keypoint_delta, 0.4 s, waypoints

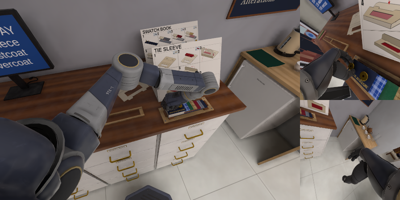R 499 364 -36, 0 100 0, 51 0 86, 63, tips 15 8 124, 24 85 125, 6 86 125, -10 40 66, -21 39 60. L 107 541 398, 0 100 0, 97 0 -23, 19, tips 15 -31 124, 24 -65 125, 6 -64 125, -10 -40 64, -21 -39 58. Base. Head 21 50. Camera 602, 0 77 64, 100 0 0

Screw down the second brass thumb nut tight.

R499500500504500503498500496t500500500i500500500m500500500r500501499l500500500 L501500500480500494518500506t502480494i498511497m499509497r500500495l501500497 B500500500 E500500
